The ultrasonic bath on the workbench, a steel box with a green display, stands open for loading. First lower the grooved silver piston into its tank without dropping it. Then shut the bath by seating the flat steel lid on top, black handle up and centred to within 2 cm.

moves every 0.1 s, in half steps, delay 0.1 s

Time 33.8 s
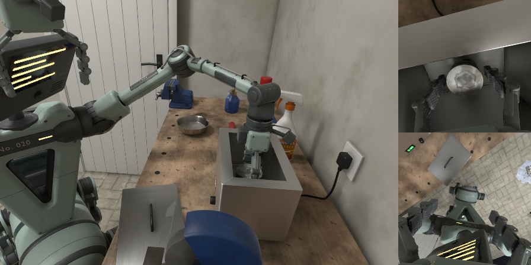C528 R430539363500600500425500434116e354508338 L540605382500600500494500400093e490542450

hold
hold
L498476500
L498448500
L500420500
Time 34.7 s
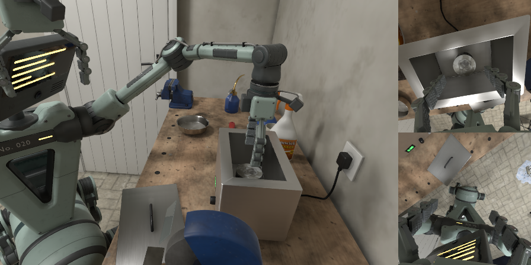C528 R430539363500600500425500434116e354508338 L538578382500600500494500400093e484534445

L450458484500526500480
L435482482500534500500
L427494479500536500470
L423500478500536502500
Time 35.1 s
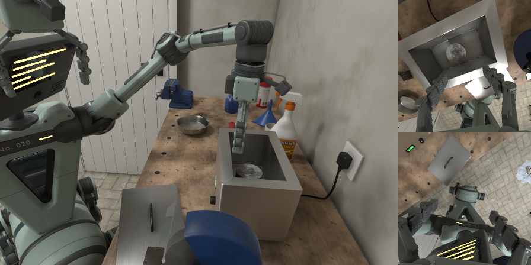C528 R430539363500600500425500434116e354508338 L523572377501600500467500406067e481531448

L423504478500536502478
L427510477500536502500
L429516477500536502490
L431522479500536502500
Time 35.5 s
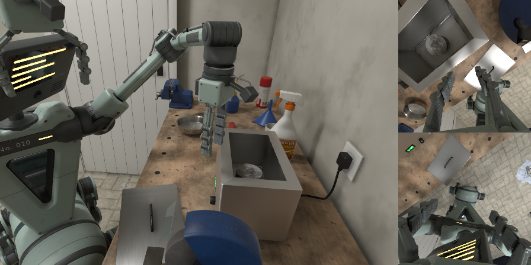C528 R430539363500600500425500434116e354508338 L508574372500600500445500416047e480530451

L435530480500536502500
L439538481500536502500
L441544483500536502500
L446550485500536500500
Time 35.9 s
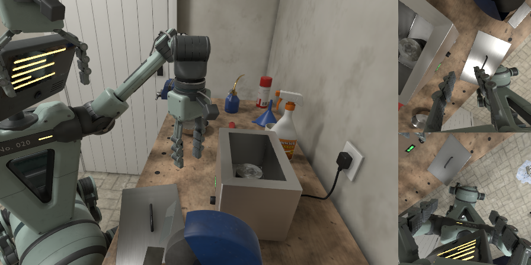C528 R430539363500600500425500434116e354508338 L494582368500600501424500435047e480531451

L448556484498536500500
L450560484498536502500
L452562486500536502500
L452562486500536502500
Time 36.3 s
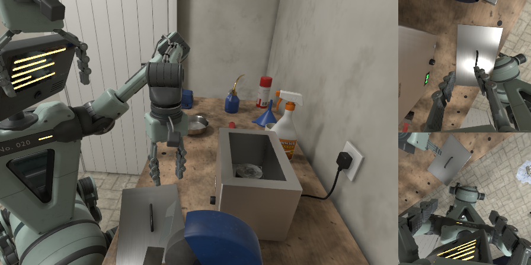C528 R430539363500600500425500434116e354508338 L483595365500600500409500458047e483533450

L454558486500532502500
L464546488500526500500
L477530493498518500500
L488516498498508502500
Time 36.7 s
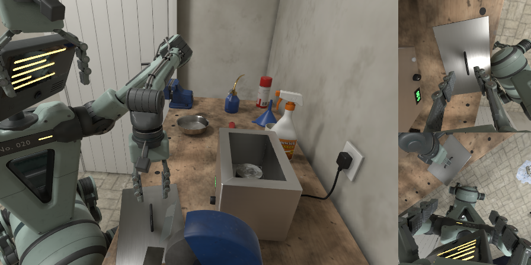C528 R430539363500600500425500434116e354508338 L475605362500600500403501477047e484534446

L496504501500502502500
hold
hold
L500518500
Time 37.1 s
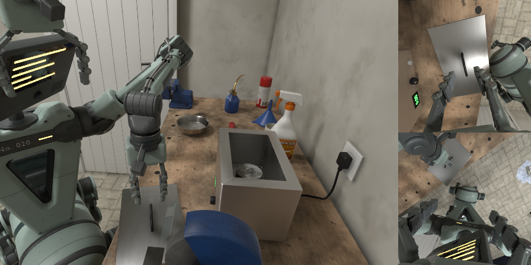C528 R430539363500600500425500434116e354508338 L474606362500600500402500478047e485534446

L500538500
L500550502
L500554502
L498548502
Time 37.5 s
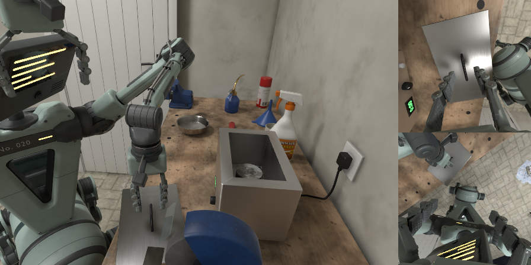C528 R430539363500600500425500434116e354508338 L474616363500600500402500478047e486537445

L498536500500502500500
L500518500
L500506500
hold
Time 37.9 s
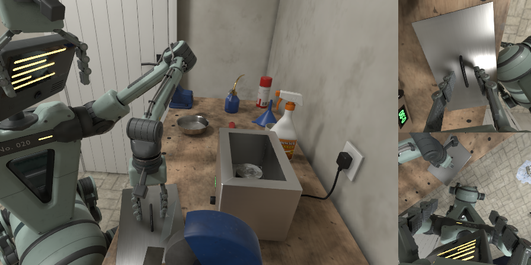C528 R430539363500600500425500434116e354508338 L474621363500600500402500479047e487538444

hold
L500498500500500500460
L500498500500500500460
L500500500500500500460
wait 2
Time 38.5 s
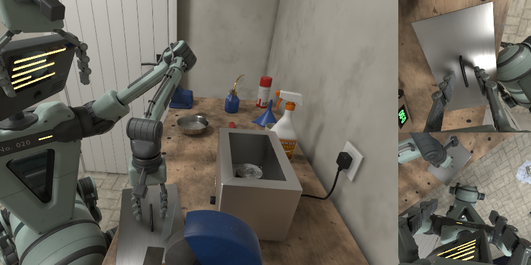C528 R430539363500600500425500434116e354508338 L474621363500600500402500479043e487538444

L500500500500500500461
hold
hold
hold
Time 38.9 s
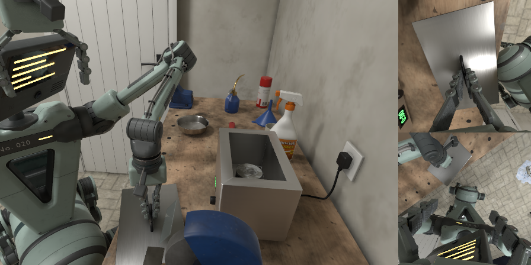C528 R430539363500600500425500434116e354508338 L474621363500600501402500479007e487538444

hold
hold
hold
L501480510
L503458520
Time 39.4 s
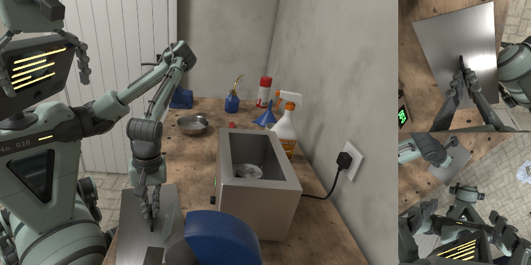C528 R430539363500600500425500434116e354508338 L474620364500600501402500479006e487538445

L509434521498502500500e493498537
L512418517500504500500e492496531
L517408510500506500500
L519402506500508500500
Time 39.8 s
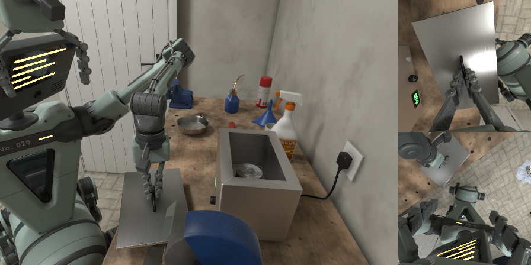C528 R430539363500600500425500434116e354508338 L477603367499600500402499482006e485536452

L521400505502508500500
L525402507502508498500
L537408509500510498500
L550416512500510500500
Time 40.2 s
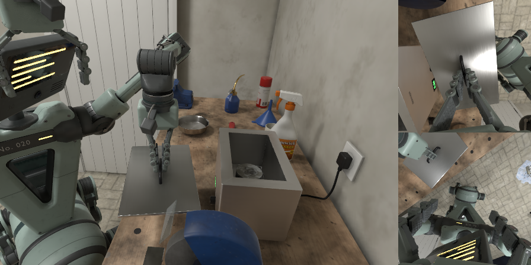C528 R430539363500600500425500434116e354508338 L483581369500600500401500489006e482532453

L565430516500508500500
L577446519500510498500
L589466521500510498500
L596482522502508500500
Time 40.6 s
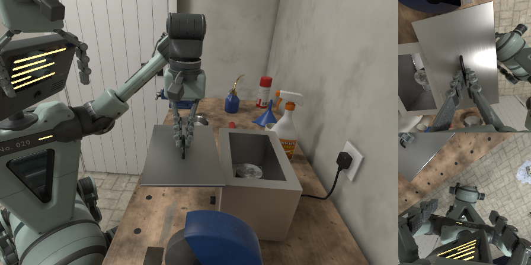C528 R430539363500600500425500434116e354508338 L499569373499600500400499497006e482533452

L600496522502506500500e519520488
L600504522500508498500
L600506522500508498500
L596506522502506498500
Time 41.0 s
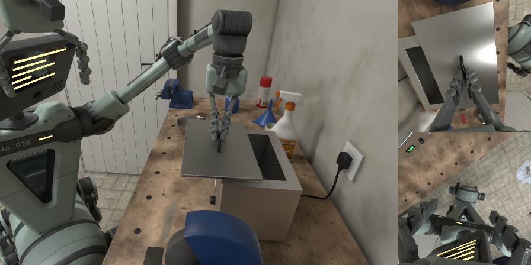C528 R430539363500600500425500434116e354508338 L524568379498600500400498503006e486537449

L585512518502506498500
L570518515
L556520511
L541518509
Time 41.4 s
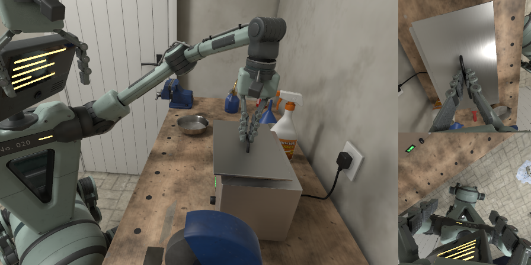C528 R430539363500600500425500434116e354508338 L537571382498600501400498505006e489539444

L521512503
L506504501500500498500
hold
hold
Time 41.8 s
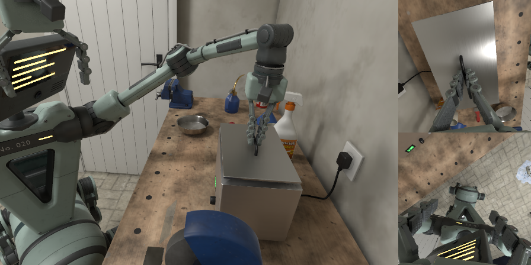C528 R430539363500600500425500434116e354508338 L540573382499600501400499505006e489540444

hold
L500504500
L500508500
L500510500
L500510500
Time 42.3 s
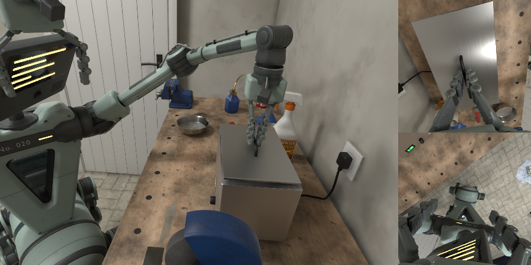C528 R430539363500600500425500434116e354508338 L540575382499600501400499505006e490541445

L498510500
L498510500
L500510500
L500498500
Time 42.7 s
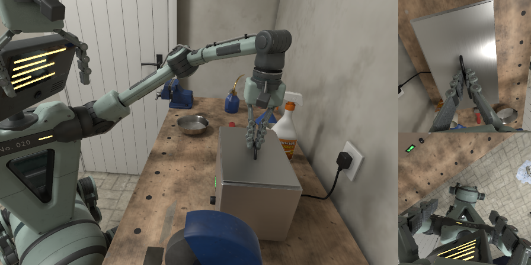C528 R430539363500600500425500434116e354508338 L540576382500600501400500505006e490541445

hold
hold
hold
hold
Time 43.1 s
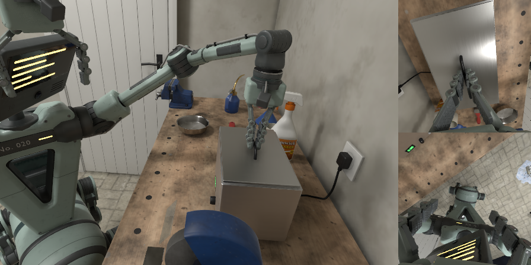C528 R430539363500600500425500434116e354508338 L540576382499600501400499505006e490541445

hold
L500500500500500500540
hold
hold
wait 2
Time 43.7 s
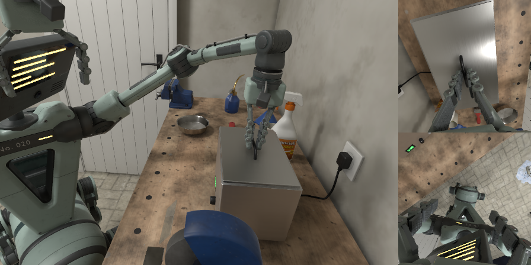C528 R430539363500600500425500434116e354508338 L540576382499600501400499505030e490541445

hold
hold
hold
L500492500
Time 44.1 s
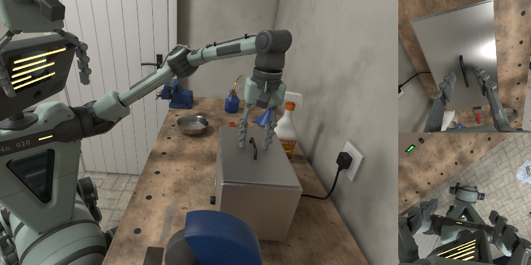C528 R430539363500600500425500434116e354508338 L540576382499600501400499505047e490541445

L500470500
L490450503
L465438512
L441438526
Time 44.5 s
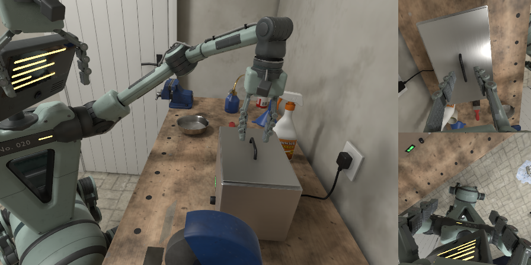C528 R430539363500600500425500434116e354508338 L537566383499600501400499505047e487538444

L420450536
L410462540
L410468540e466482565
L416472537e459474556
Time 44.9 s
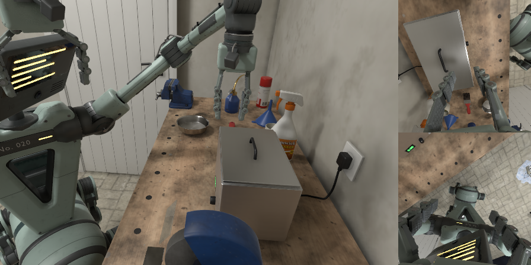C528 R430539363500600500425500434116e354508338 L518557392500600500400500505047e481534458

L433478529e463478541
L456486520e475486525
L481494508
hold
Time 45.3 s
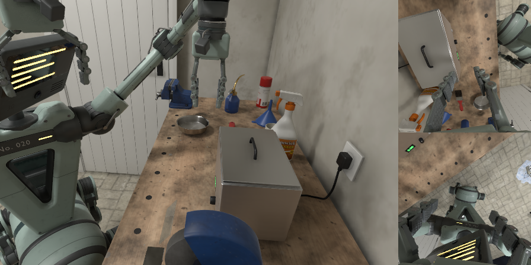C528 R430539363500600500425500434116e354508338 L508553396500600500400500505047e476531465

L500502500
hold
hold
hold
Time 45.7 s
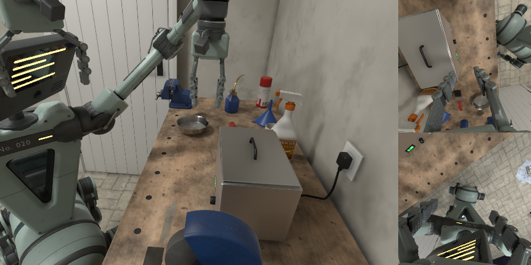C528 R430539363500600500425500434116e354508338 L508554396499600501400499505047e476531465

hold
hold
hold
hold
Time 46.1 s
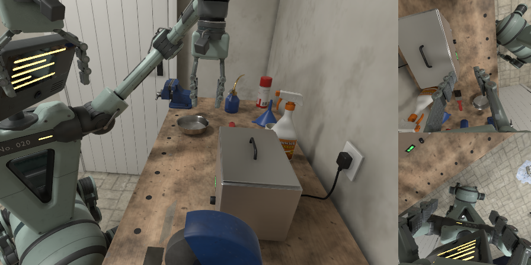C528 R430539363500600500425500434116e354508338 L508554396499600501400499505047e476531465

hold
hold
hold
hold
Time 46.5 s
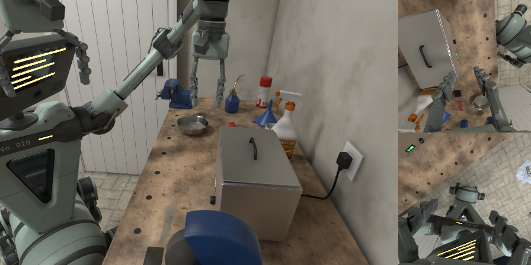C528 R430539363500600500425500434116e354508338 L508554396499600501400499505047e476531465

done
